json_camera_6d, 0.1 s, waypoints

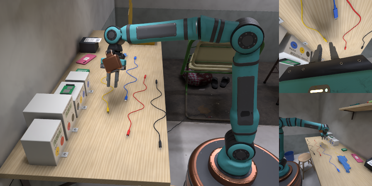R -129 -40 1091, -8 98 15, 99 10 -14, 25. Camera 675, 1 -83 -55
{"arm": {"position": [-0.129, -0.040, 1.091], "rotation": [0.149, -0.140, 0.979, 0.985, 0.104, -0.135], "gripper": 0.025}}

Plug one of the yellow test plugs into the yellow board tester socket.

{"arm": {"position": [-0.152, 0.022, 1.073], "rotation": [-0.097, -0.066, 0.993, 0.995, -0.041, 0.095], "gripper": 0.025}}
